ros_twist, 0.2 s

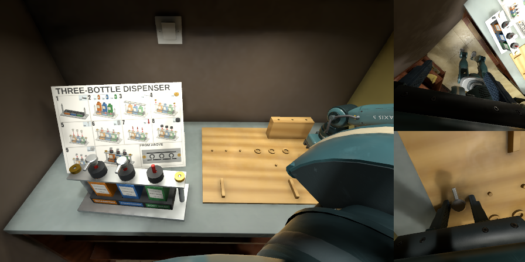R 200 -632 26, -1 1 -100, 60 80 0, 40. L 331 253 542, 0 0 -100, 0 -100 0, 110. Base. Head -35 41. Camera 98 -48 549, 61 -43 -66, -58 -82 0

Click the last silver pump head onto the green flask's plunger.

right_twist: {linear: {x: 0.000, y: 0.000, z: -0.002}, angular: {x: 0.00, y: 0.00, z: 0.00}}
right_gripper: {position: 0.017}
left_twist: {linear: {x: 0.000, y: 0.000, z: 0.000}, angular: {x: 0.00, y: 0.00, z: 0.00}}
left_gripper: {position: 0.110}
cmd_vel: {linear: {x: 0.000, y: 0.000}, angular: {z: 0.00}}
head: {pan: 0.00, tilt: 0.00}
